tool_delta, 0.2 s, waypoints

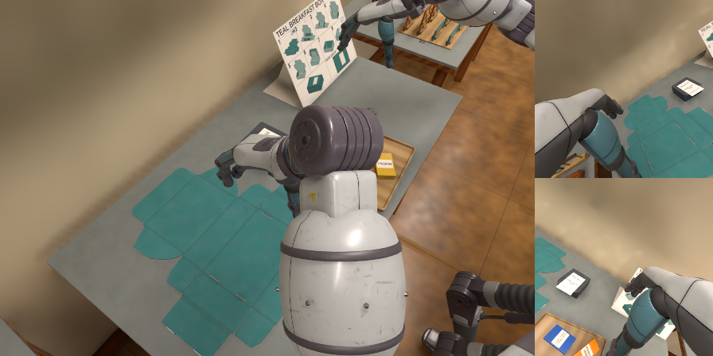R 274 592 902, 0 100 0, -81 0 59, 119, tips 21 -14 152, 30 130 154, 6 130 155. L 0 537 389, 0 100 0, 81 0 -59, 119, tips 22 14 152, 30 -130 154, 6 -130 154. Base. Camera 942, 1 79 62, 100 -1 0

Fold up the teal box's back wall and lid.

R500499499500500500500 L500501499500500500500 B483562479
